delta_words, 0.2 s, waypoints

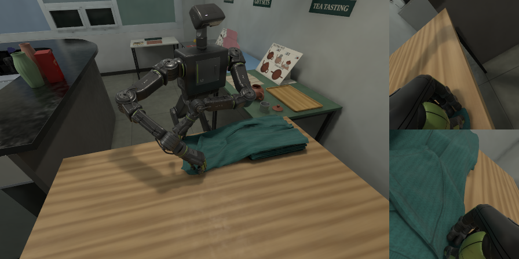R -8 669 541, 0 100 0, 100 0 7, 8, tips 15 36 124, 21 58 125, 4 58 125, -12 58 121, -28 60 109. L -94 669 750, 1 100 -1, 91 -1 41, 7, tips 17 -37 124, 21 -59 126, 3 -59 126, -13 -58 122, -28 -61 109. Base. Camera 1488, -2 63 78, 100 3 0

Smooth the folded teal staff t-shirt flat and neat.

R left 1 up 28 near 1 tipaway 0 open 39t500482500i500518499m500518499r500517500l500517500 L right 12 up 44 away 3 tipaway 0 open 36t498519500i500484499m500484500r500483500l500483500 B500500500
